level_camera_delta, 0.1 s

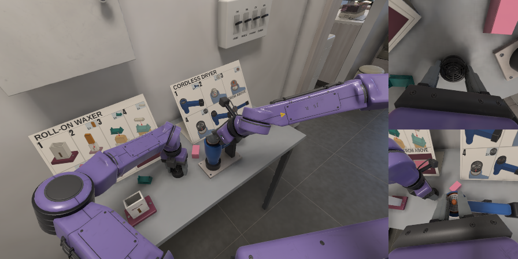R 31 457 467, -53 70 48, 68 0 74, 24. L -121 623 441, 0 100 0, 97 0 -23, 58. Base. Camera 640, -5 67 74, 100 8 0

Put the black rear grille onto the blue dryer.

R500499500 L500484501500500500490 B500500500
